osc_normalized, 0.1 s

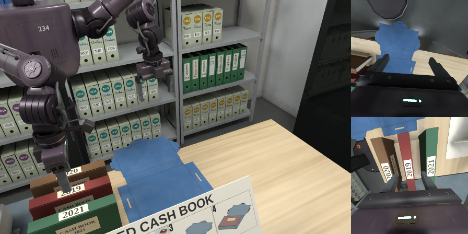R 622 -51 211, 0 0 -100, 98 -18 0, 64. L 415 323 257, 0 0 -100, 0 100 0, 110. Base. Camera 1184 -37 693, -73 42 -54, 51 86 -3

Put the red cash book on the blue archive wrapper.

[0.000, 0.000, 0.000, 0.000, 0.000, 0.000, -0.16, 0.000, 0.000, 0.000, 0.000, 0.000, 0.000, -1.00, 0.000, 0.000, 0.000]
